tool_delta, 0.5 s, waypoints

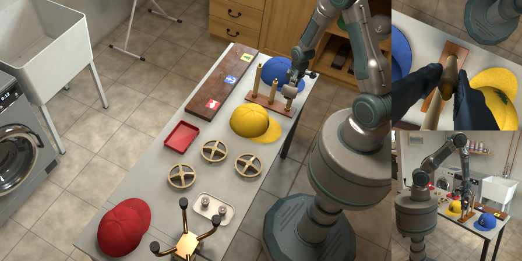R 445 1287 1194, 0 100 -1, -41 -1 -91, 24. Base. Camera 1422, 0 80 61, 100 0 0

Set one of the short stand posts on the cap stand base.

R500500471500500500477
